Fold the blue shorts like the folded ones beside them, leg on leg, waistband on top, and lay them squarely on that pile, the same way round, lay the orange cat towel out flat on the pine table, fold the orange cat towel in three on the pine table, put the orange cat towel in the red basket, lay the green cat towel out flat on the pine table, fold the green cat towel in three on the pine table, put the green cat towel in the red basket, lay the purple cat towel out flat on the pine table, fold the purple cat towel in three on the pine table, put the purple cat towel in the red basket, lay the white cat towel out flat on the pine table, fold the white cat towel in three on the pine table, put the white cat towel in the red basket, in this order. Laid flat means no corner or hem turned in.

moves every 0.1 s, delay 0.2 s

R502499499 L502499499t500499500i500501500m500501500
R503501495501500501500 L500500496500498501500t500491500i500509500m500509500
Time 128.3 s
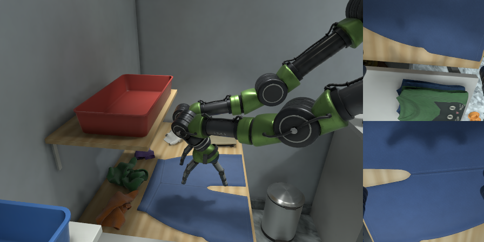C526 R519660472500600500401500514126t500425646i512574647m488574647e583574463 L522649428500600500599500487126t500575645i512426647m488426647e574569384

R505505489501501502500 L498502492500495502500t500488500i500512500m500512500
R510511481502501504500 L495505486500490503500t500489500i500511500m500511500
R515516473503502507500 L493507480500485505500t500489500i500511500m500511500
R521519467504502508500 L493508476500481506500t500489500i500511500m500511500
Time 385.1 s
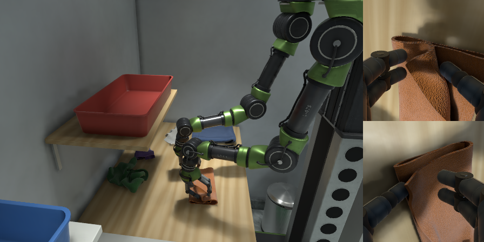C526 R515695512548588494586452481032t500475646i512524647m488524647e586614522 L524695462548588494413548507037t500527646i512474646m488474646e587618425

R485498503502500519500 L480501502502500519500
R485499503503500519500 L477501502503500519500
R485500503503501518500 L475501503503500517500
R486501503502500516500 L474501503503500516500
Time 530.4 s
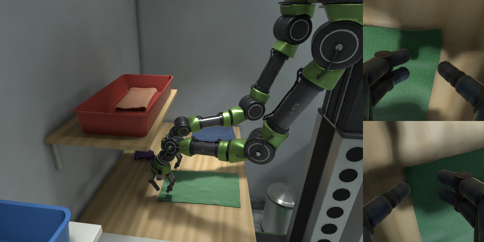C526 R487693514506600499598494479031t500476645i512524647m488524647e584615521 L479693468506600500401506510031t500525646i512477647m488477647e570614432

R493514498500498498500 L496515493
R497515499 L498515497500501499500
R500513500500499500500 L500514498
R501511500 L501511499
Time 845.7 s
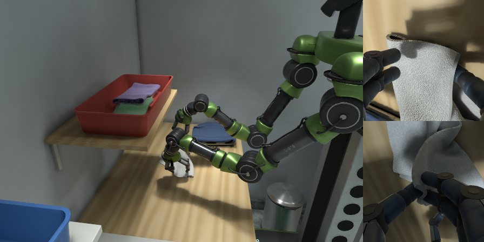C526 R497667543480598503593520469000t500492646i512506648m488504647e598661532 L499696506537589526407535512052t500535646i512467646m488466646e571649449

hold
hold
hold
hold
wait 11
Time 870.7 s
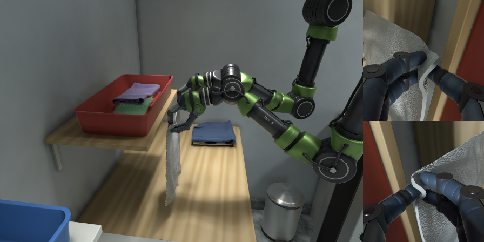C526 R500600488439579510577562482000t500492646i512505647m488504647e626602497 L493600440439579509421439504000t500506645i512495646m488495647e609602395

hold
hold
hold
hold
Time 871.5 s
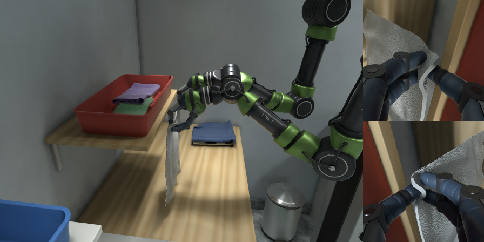C526 R500600490439579509577562482000t500492646i512505647m488504647e626602497 L494600442439579509421439504000t500506645i512495646m488495647e609602395

hold
hold
hold
hold
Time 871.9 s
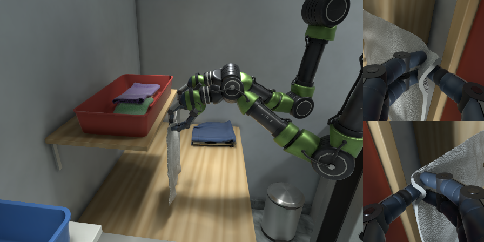C526 R500600491439579509577562482000t500492646i512505647m488504647e626602497 L494600443439579509421439505000t500506645i512495646m488495647e608602395

hold
hold
hold
hold
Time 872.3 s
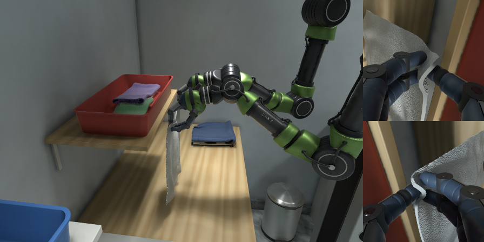C526 R500600491439579509577562482000t500492646i512505647m488504647e626602497 L494600443439579509421439504000t500506645i512495646m488495647e608602395

hold
hold
hold
hold
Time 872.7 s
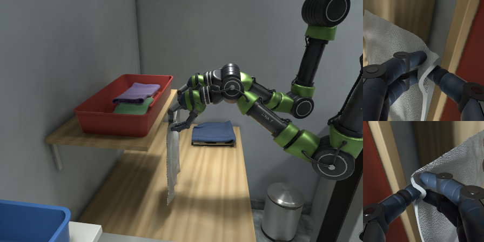C526 R500600491439579509577562482000t500492646i512505647m488504647e626602497 L494600443439579509421439504000t500506645i512495646m488495647e608602395

hold
hold
hold
hold
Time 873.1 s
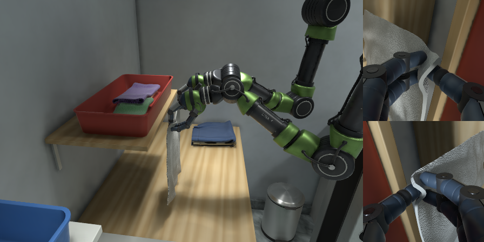C526 R500600491439579509577562482000t500492646i512505647m488504647e626602497 L494600443439579509421439504000t500506645i512495646m488495647e608602395

hold
hold
hold
hold
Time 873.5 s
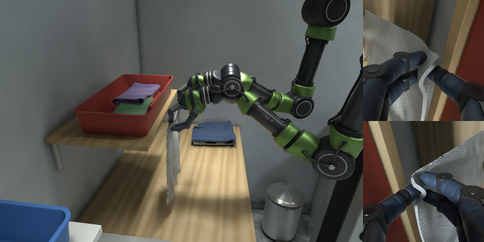C526 R500600491439579509577562482000t500492646i512505647m488504647e626602497 L494600443439579509421439504000t500506645i512495646m488495647e608602395

hold
R501500500 L501500500
R498504500500500503500 L498504499501500503500
R494510500501500506500 L495509499501500506500
R488518501502500510500 L489517499502500511500
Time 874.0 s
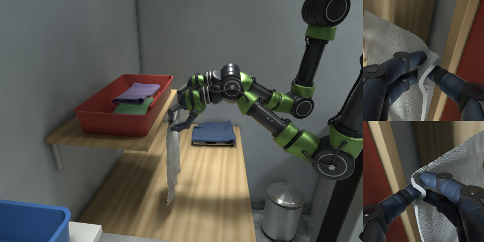C526 R500600491439578509576562482000t500492646i512505647m488504647e626602497 L494600443439579509421439504000t500506645i512495646m488495647e608602395

R483524501502500513500 L485522499502500514500
R479528502502499514500 L481527501502500515500
R478529503502499513500 L480529502502500513500
R485531502502499510500 L487532502502500510500
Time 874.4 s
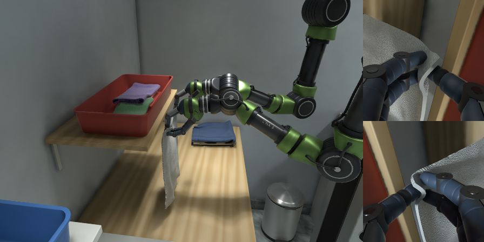C526 R495606491430571510569570483000t500492646i512505647m488504647e628602497 L489606443430571510429430503000t500506645i512495646m488495647e611602393

R495533500502500507500 L497533500501500507500
R510531498501500503500 L511531498500501503500
R522528496500500499500 L522528496500501499500
R530524495499500496500 L529524495500500496500
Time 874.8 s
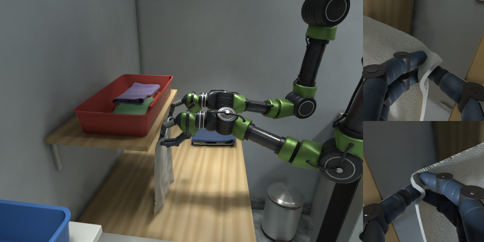C526 R490617492423563511561578485000t500492646i512505647m488504647e629602498 L485617443423563511437422502000t500506645i512495646m488495647e612602393

R533522495499500495500 L532522495500500495500
R532523496499500495500 L531523495499500496500
R531524496 L530525495499500496500
R529526496500500497500 L529526495
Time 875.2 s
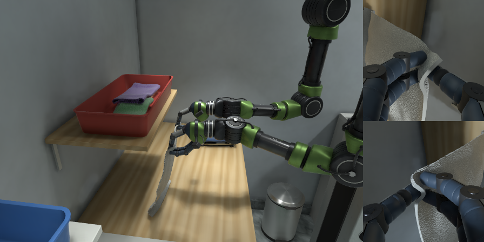C526 R500625490425566510564575484000t500492646i512505647m488504647e636602499 L494625442425566511434425502000t500506645i512495646m488495647e618602389

R529526496500500497500 L529526495500500497500
R529527496 L529526495
R530526496500500498500 L529526495500500498500
R529527496 L529526495500500498500
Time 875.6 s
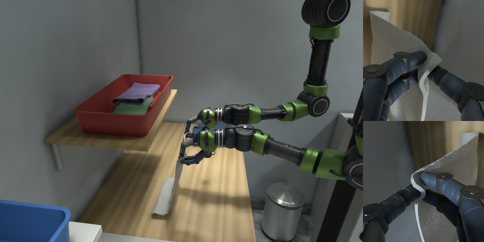C526 R510634489428569510567573484000t500492646i512505647m488504647e644602501 L504634441428568510431427503000t500506645i512495646m488495647e625602384

R529527496500500498500 L529527495
R529527496 L528527496
R529527496 L528527495500500499500
R529527496500500499500 L528527496
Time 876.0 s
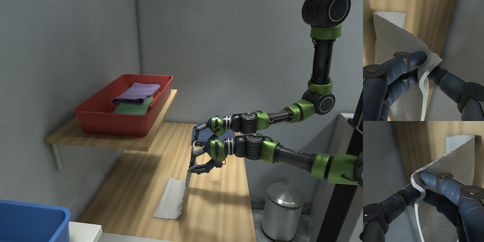C526 R519644487429570510568571484000t500492646i512505647m488504647e651600504 L513644439429570510430429503000t500506645i512495646m488495647e630601380

R528527496499500499500 L529527495500500499500
R528527496 L528527495500500499500
R528528496 L528528495
R528528496500500499500 L528528496500500499500
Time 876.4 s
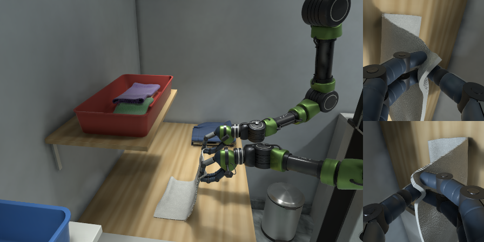C526 R530654486430571509569570483000t500492646i512505647m488504647e657599508 L524654438430571510429430503000t500506645i512495646m488495647e633600374

R528528496 L528528496
R528528496 L528527496
R528528496 L527527495500500499500
R528528496 L527527495
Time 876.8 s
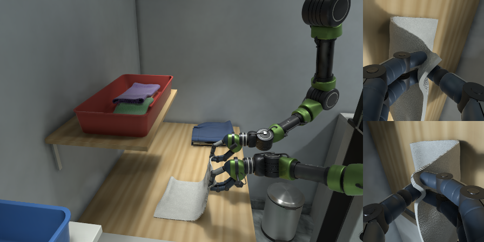C526 R540664484431571509570570483000t500492646i512505647m488504647e659598512 L534664437431571510429430503000t500506645i512495646m488495647e633599370

R527528496500500499500 L527528496
R527528496 L528528496
R527528496 L527528496500500499500
R527528496500500499500 L527528495
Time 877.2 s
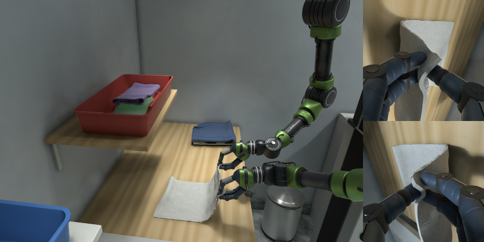C526 R548673483431572509570570483000t500492646i512505647m488504647e659597515 L542672435431572510428430503000t500506645i512495646m488495647e632599368

R527528496 L527528496
R527528496 L527528496
R528528496500500499500 L527528496500500499500
R528527496 L528527495
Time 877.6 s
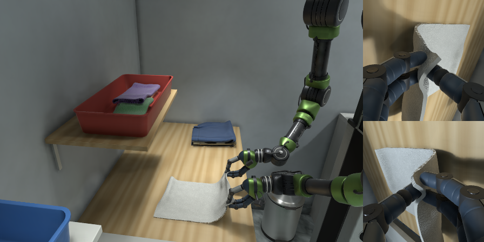C526 R557682482431572509570569483000t500492646i512505647m488504647e655597519 L551682434431572510428431503000t500506645i512495646m488495647e628599367

R528526496 L528526495
R527524496500500499500 L526524496
R524521497 L523521497
R519517498 L519516497499500499500
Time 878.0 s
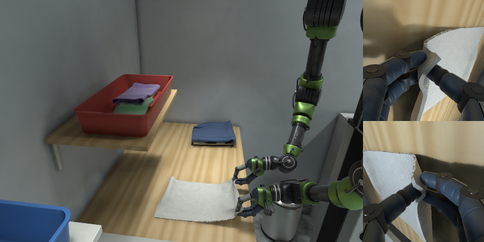C526 R568693480432572509571569483000t500492646i512505647m488504647e646599521 L561693433432572510428431503000t500506645i512495646m488495647e621600370

R514512498 L514511498
R509507498 L508507498
L504503498
hold
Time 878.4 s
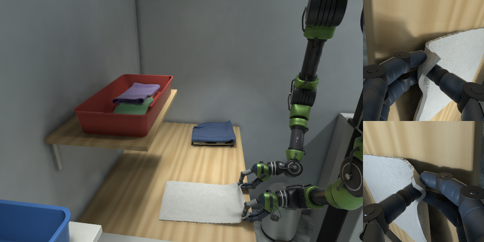C526 R573697480432573509571568483000t500492646i512505647m488504647e641599520 L566697432432573509427431503000t500506645i512495646m488495647e619601373

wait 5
R500500501
hold
hold
hold
Rt500530480i500477487m500479487 Lt500473482i500522488m500522487
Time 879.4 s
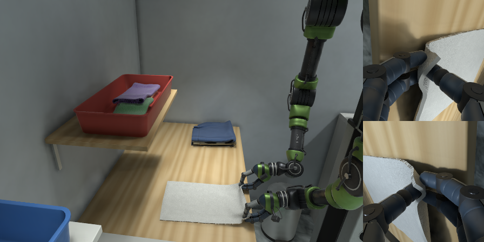C526 R573698480432573509571568483000t500492646i512505647m488504647e641600520 L567698432432573509427432503000t500506645i512495646m488495647e619601373

Rt500514491i500492494m500493494 Lt500489492i500507495m500507494
Rt500494498i500510499m500511499 Lt500509499i500490499m500490499
Rt500486500i500516500m500517500 Lt500516501i500484501m500484500
Rt500484501i500517501m500518501 Lt500518502i500482502m500483501
Rt500489501i500512501m500512501 Li500488502
Rt500496500i500504500m500504500 Lt500504500i500496500m500496500
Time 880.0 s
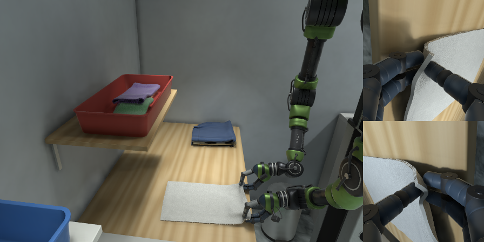C526 R574698480432573509571568483006t500488644i512511645m488511645e641600520 L567698432432573509427432504007t500512644i512489645m488488646e619601373

hold
Rt500501500i500499500m500499500
Lt500499500m500501500
hold
R501499500 L501499499
R502499500 L502499499
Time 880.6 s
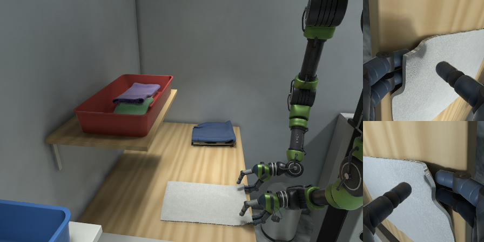C526 R574698480432573509571568483027t500478645i512521646m488521646e641600520 L567698432432573509427432503027t500523645i512479646m488478646e619601373

R503499500 L503499498
R504499499 L504500498
R505499499 L505500497
R507499499 L507500497
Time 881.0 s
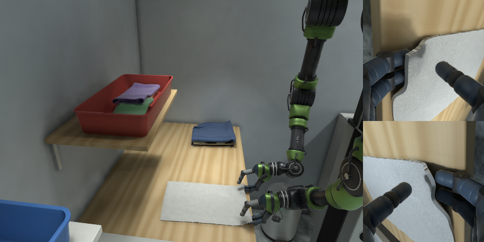C526 R574698480432573509571568483026t500478645i512521646m488521646e640599520 L567697431432573509427432503027t500522645i512479646m488479646e618601373

R509499499 L509500497
R509499499 L509500497
hold
R503500499
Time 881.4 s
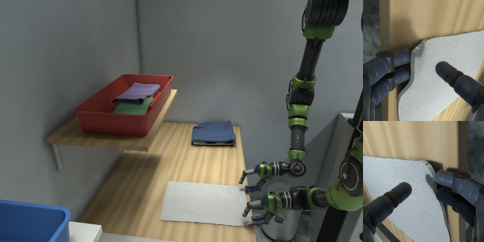C526 R576697480432573509571568483026t500478645i512521646m488521646e639599521 L570697430432573509427432503027t500522645i512479646m488479646e617601372

hold
hold
hold
hold
hold
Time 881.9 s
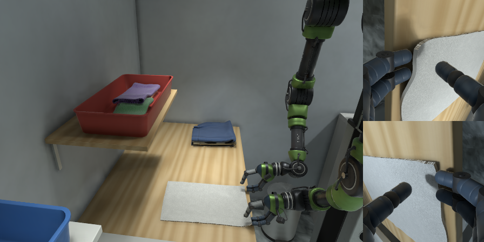C526 R577697479432573509571568483026t500478645i512521646m488521646e638599521 L571697430432573509427432503027t500522645i512479646m488479646e617601372

R504499499 L504499500
R508499499500500499500 L508499499500500499500
R512496498499500496500 L512496498500500496500
R514492497499501493500 L514493497499500493500
R512487496498501489500 L512487497499500489500
R508484496498500485500 L508484497498500485500
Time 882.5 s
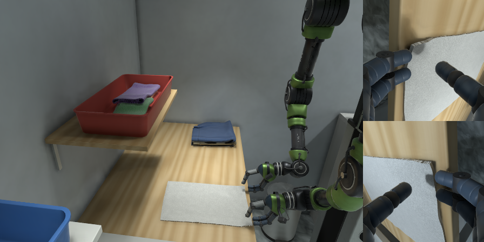C526 R580697479433574509572567483026t500478645i512521646m488521646e637599523 L573697430433574509426433503027t500522645i512479646m488479646e616600371

R503483497497500483500 L502483498498500483500
R499485497497500482500 L499485499498500482500
R497487498497500483500 L496487499498500482500
R495488499497500483500 L495489500498500482500
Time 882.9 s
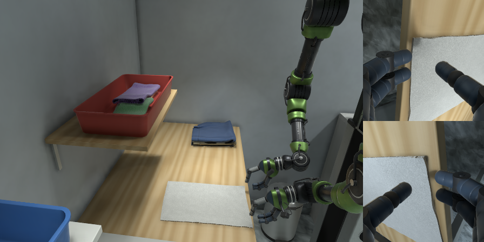C526 R583693478446584508582554481026t500478645i512521646m488521646e640596531 L576693429446584507416446505027t500522645i512479646m488479646e616598361

R492490500497500483500 L492490500497500483500
R490491500497500483500 L490491501497500483500
R488493500497500484500 L489493501498500484500
R488494501498500486500 L488494501499500486500
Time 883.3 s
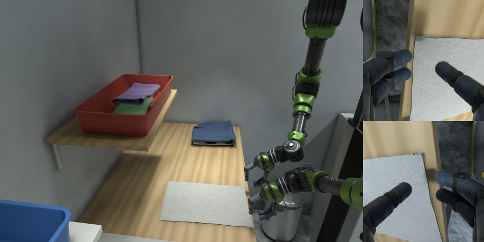C526 R582689477465594505591535480026t500478645i512521646m488521646e653594532 L575689429465594505406465506027t500522645i512479646m488479646e625596355

R489496501498499489500 L490496501499501489500
R491497501498499492500 L492497501499501492500
R495498501499500495500 L495499501
hold
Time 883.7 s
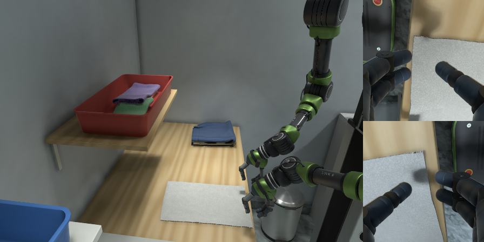C526 R578687477482598503596518479026t500478645i512521646m488521646e661595524 L572687429482598503402482506027t500522645i512479646m488479646e634596359

hold
R500500500
hold
hold
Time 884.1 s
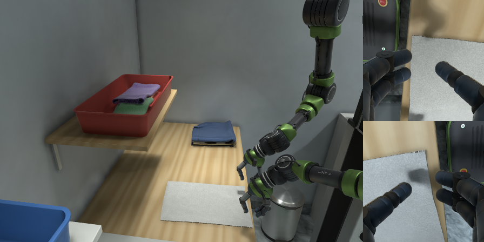C526 R577687478486599502597514479026t500478645i512521646m488521646e661595521 L570687429486599503401486507027t500522645i512479646m488479646e635596361

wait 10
R499501501500500498500t500491500i500509500m500509500 L500501502500500498500t500509500i500491500m500491500
R497503503499500496500t500488500i500512500m500512500 L500502504499500495500t500512500i500488500m500488500
R495507504499500494500 L500506505499499493500
R494510505499499492500 L500509506498499492500
R494512505499499492500 L500512505498500491500i500498500m500498500
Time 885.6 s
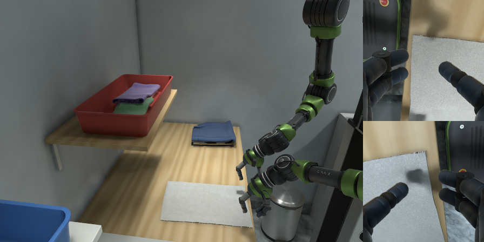C526 R577687478488599502597512479039t500471646i512527647m488527646e662595520 L570687430488599502401488507039t500529645i512473646m488473647e635597362

R495513504499500492500 L499513505498500491500
R496514503499500493500 L499514504499500492500
R498515502499500493500 L499514502499500493500
R499515501499500495500 L500514501499500495500
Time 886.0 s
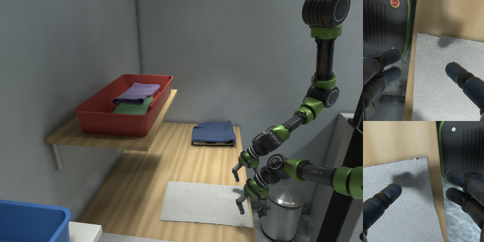C526 R575691480498600500598502479050t500466645i512533646m488533646e660597514 L570691432498600500400498507050t500534645i512467646m488467646e634598367

R500514500 L500514500499500496500
R500513500500500498500 L501514500
R500511500 L501512500
R501509500 L501509500
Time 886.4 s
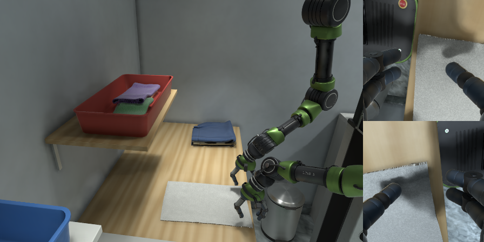C526 R574696480504600499598496479050t500466645i512533646m488533646e657598510 L570696432505600499400505507050t500534645i512467646m488467646e632600372

R501507500 L500507500
hold
hold
hold
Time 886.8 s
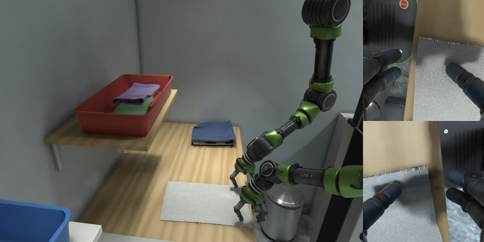C526 R574700480505600499598495479050t500466645i512533646m488533646e655599509 L570700432506600499400506507050t500534645i512467646m488467646e631600373

hold
R500501500 L501501500
R500503500 L501503500
R500504500 L501504500
R501504500
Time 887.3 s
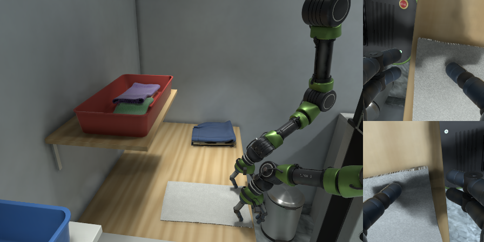C526 R574701480505600499598495479050t500466645i512533646m488533646e655599509 L570700432506600499400506507050t500534645i512467646m488467646e631600373

R501503500
hold
Lt500500501
hold
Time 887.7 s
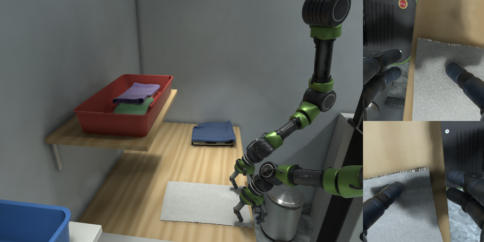C526 R574701480505600500598495479049t500467645i512533646m488533646e654599509 L570701432505600499400505507050t500534645i512467646m488467646e630600374

Rt500499501
hold
Rt500498501
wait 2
R504502499 L503501499
R508502499 L506501499
R514502498 L510501498
R518501497 L514501497
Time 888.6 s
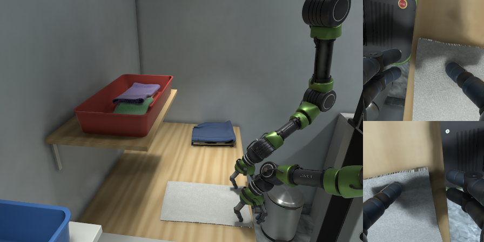C526 R575701480504600500598496479051t500465646i512533646m488533646e655599509 L570701432505600499400505507050t500534646i512467646m488467646e630600374

R521502497 L516501497
R522502498t500502500 L516501497
R520502498 L515501497
R518502498t500503500 L514501497t500499499
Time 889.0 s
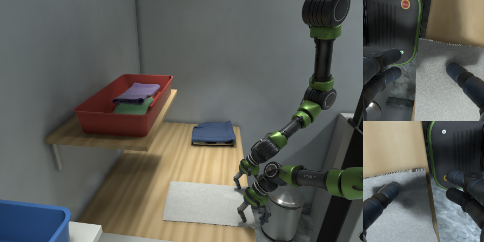C526 R580701479504600500598496479053t500463646i512533646m488533646e657598513 L575701432505600499400505507051t500535646i512467646m488467646e631599370

R515502498 L511501498t500498499
R512502499t500504500 L508501499
L505501499
hold
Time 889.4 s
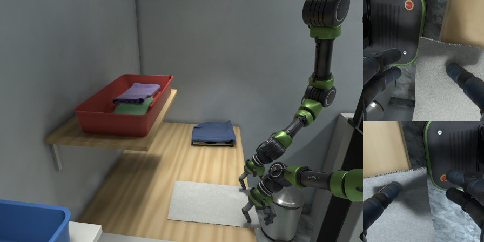C526 R585701478504600500598496479052t500464646i512533646m488533646e658597516 L579701431505600499400505507050t500534645i512467646m488467646e631599368

Rt500503499
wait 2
Rt500502500 Lt500500501
R502501500500500500500 L501501500500500500500
R502500500500500502500t500501500 L500501499501500503500
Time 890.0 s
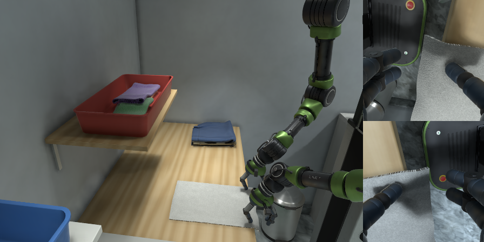C526 R586701478505600500598495479049t500467645i512533646m488533646e659597517 L580701431506600499400506507050t500534645i512467646m488467646e631599367

R502500500501500505500 L500500498501500506500
R502501501501500510500 L500501497502500510500
R502502500502500514500t500500501 L501502498502500514500
R502503500502500517500t500499501 L501503499503500517500
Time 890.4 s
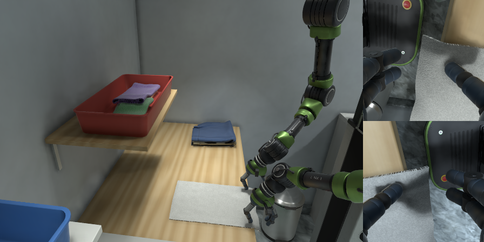C526 R586701478501600500598499479048t500468645i512533646m488533646e659597518 L579701431501600500400501507049t500533646i512467646m488467646e631599366

R502504499502500518500 L501504501503500518500
R502505499502500518500t500499500 L501505500503500519500
R501506499502500518500 L501506501503501519500
R500506499503500518500 L501506501503501519500
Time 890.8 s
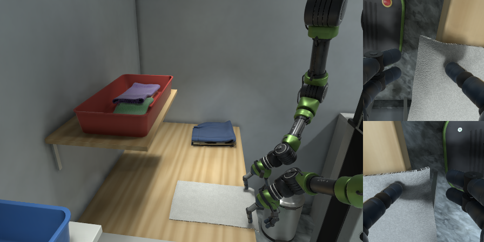C526 R587702478482598503596518479049t500467646i512533646m488533646e655596525 L579702430482598502402482506050t500534646i512467646m488467646e627598363

R499506499503500518500t500499500 L500506501504500518500
R498505499503500519500 L499505501504500518500
R498505500502500518500 L498505501503500518500
R497505500502500518500 L497505501503500518500
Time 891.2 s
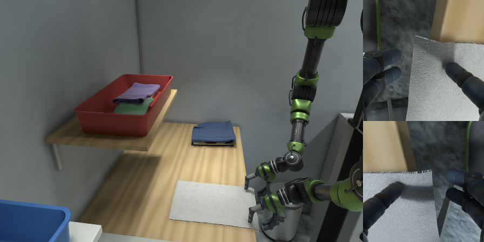C526 R586704478461592506590539480050t500466646i512533646m488533646e645597527 L579704430461592505408461506050t500534646i512467646m488467646e620599365

R496506500503500518500 L496505501502500518500
R494505500503500517500 L495505501502500517500
R493504500502500515500 L494504501502500515500
R493503501502500511500 L493503501502500511500
